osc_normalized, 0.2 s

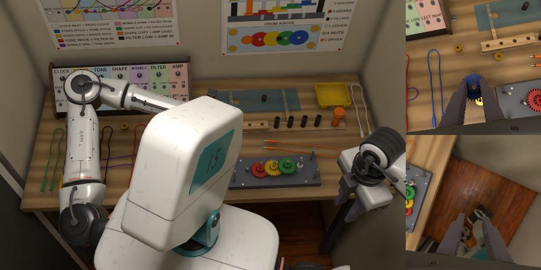R 280 -300 268, 0 0 -100, -83 -56 0, 36. L 467 96 126, 38 13 -91, 30 -95 -1, 26. Base. Camera -210 -135 1178, 54 20 -82, 30 -95 -3

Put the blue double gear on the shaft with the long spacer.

[0.000, 0.000, 0.000, 0.000, 0.000, 0.000, 0.44, 0.036, -0.242, 0.011, -0.011, -0.001, -0.222, 1.00, 0.000, 0.000, 0.000]
